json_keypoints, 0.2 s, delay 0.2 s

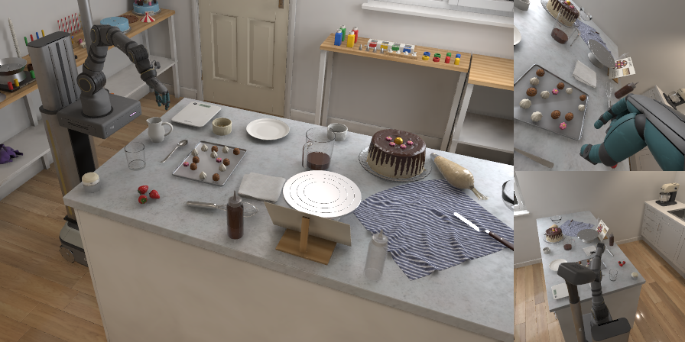R 570 -147 246, 0 0 -100, 96 -28 0, 17, tips 13 19 105, 13 60 106, 6 36 62. Base. Camera 1690 -1577 1162, -36 74 -57, 89 45 1
{"arm": {"points": [570.6, -147.3, 366.2, 552.4, -141.7, 246.3, 588.0, -152.1, 246.1], "thumb": [12.7, 18.6, 104.5], "index": [12.7, 60.4, 105.9], "middle": [5.6, 36.3, 62.3]}, "base": [0.0, 0.0, 0.000]}

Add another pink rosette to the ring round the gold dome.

{"arm": {"points": [570.4, -147.5, 366.2, 552.3, -142.0, 246.3, 587.9, -152.4, 246.1], "thumb": [12.9, 18.5, 104.5], "index": [12.7, 60.0, 105.8], "middle": [5.6, 36.2, 61.9]}, "base": [19.2, -45.8, 0.064]}
